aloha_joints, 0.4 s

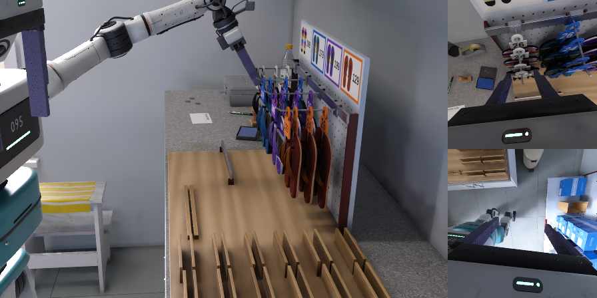R joints -2 140 39 86 -35 115 -151, 312 -312 1345, 0 0 -100, 0 -100 0, 128. L joints 125 60 -112 40 -80 80 -10, 574 650 1182, 48 9 -87, 20 -98 1, 62. Torso joints 392. Base. Camera 643 -953 1572, -9 93 -36, 99 10 1
[2.182, 1.044, -1.949, 0.701, -1.405, 1.397, -0.176, 0.49, -0.038, 2.443, 0.683, 1.509, -0.614, 2.007, -2.632, 1.00, 0.392, 0.000, 0.000, 0.000]

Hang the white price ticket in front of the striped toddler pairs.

[2.216, 1.053, -1.949, 0.722, -1.421, 1.424, -0.166, 0.49, -0.036, 2.442, 0.682, 1.510, -0.614, 2.008, -2.631, 1.00, 0.392, 0.000, 0.000, 0.000]
